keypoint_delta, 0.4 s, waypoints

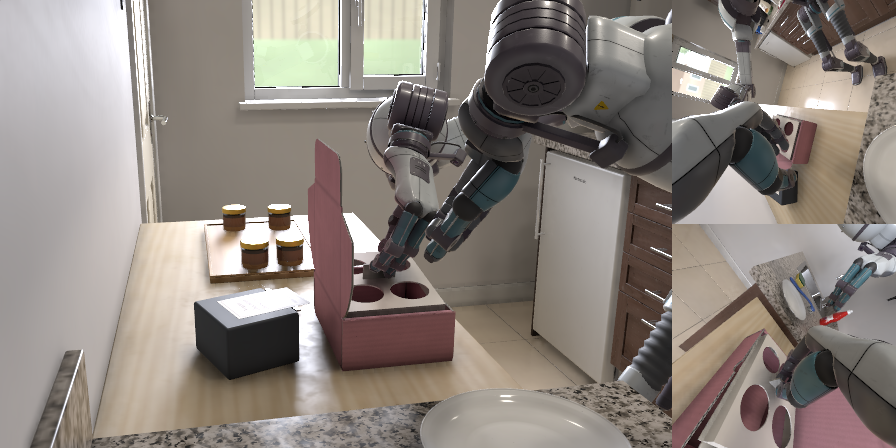R 75 325 986, -43 90 -7, 18 1 -98, 0, tips 22 47 153, 29 65 154, 6 67 154. L 120 217 740, -48 87 16, -35 -2 -94, 36, tips 22 -30 153, 30 -86 154, 6 -87 154. Base. Camera 445, 0 26 97, 100 0 0

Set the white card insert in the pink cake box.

R498531517504500476504496476t501509497i500493498m500497499 L501501493495499502501497510t500499499i500499500m500499500 B500500500
